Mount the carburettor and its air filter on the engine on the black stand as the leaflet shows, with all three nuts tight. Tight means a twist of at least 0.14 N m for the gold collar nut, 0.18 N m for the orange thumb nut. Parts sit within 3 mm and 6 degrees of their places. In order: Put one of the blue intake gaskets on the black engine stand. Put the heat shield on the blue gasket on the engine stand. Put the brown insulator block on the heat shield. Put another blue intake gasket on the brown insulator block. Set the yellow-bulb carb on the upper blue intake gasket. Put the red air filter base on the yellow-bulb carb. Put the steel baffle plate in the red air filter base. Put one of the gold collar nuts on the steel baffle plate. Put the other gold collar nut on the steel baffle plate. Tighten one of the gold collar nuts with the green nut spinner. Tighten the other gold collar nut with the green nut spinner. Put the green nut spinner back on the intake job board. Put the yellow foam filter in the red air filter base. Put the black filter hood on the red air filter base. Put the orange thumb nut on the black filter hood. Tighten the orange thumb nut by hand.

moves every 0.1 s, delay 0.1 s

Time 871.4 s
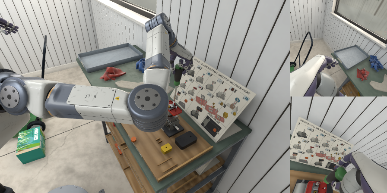C539 R536594413499600501600500506027t514525624i524567626m507567625r491540558l479540552e502572329 L323574482576564508519490402096t515512623i521394624m504394625r487393622l472396602e237589412

R500500499499501500500t500498500i500503500m500503500
R501500499499467501500t500496500i499504500m500504500r500500501
R501501499500444501500t501495500i499506500m500505500r500500502l500500502
R501500499500437500500t501497500i500504500r500500504l500500504e494542470
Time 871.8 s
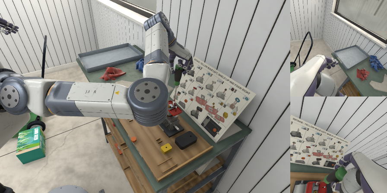C539 R536594413500600500600500506032t514523625i524570626m507570625r491539559l479539553e502569331 L323574482576564508519489402096t515512623i521394624m504394625r487393622l472396602e237589412

R500500500500436499500i500501500
R500500501500437499500r499501503l500500504
R499499502501437500500r499501503l500500502
R499500501501438500500r500500502
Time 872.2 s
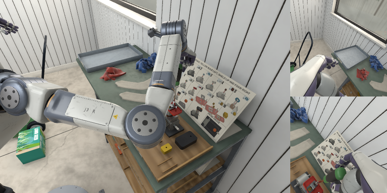C539 R536594413500600499553501585039t515520625i523573626m507574625r490540564l479539558e500582322 L323574482576564508519490402096t515512623i521394624m504394625r487393622l472396602e237589412

R500500500501439500500l500500501
R500500500501438501500r500500501
R500499500500438501500
R500499500500439500500e503448542
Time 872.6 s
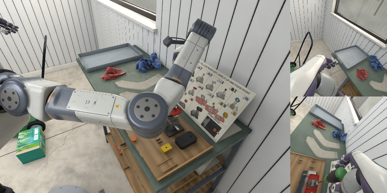C539 R536595413500600500473500596039t515520625i523573626m507574625r490540566l478539560e502576327 L323574482576564508519490402096t515512623i521394624m504394625r487393622l472396602e237589412

R500498501501444500500t500506500i500493500m500495500
R499499502501460500500
R499500501501478500500t500506500i500493500m500494500
R500501499500491500500t501500500i500498500m500494500
